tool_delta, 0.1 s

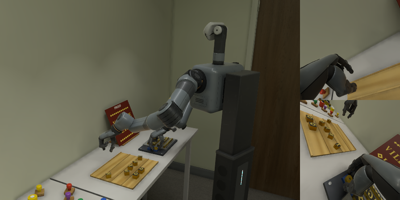R 56 775 1635, -2 100 0, -100 -2 -8, 28, tips 17 25 123, 26 69 125, 6 69 125, -13 40 67. L -229 680 1400, -3 100 2, 98 3 -22, 16, tips 16 -24 123, 25 -68 125, 6 -44 75, -13 -40 66. Base. Camera 1613, 1 27 96, 100 -2 0

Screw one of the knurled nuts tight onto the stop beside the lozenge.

R498499499500502478501t500500500i500500500m500499500r500500500 L500500500500500500501t500500500i500500500m500500500r500500500 B500500500
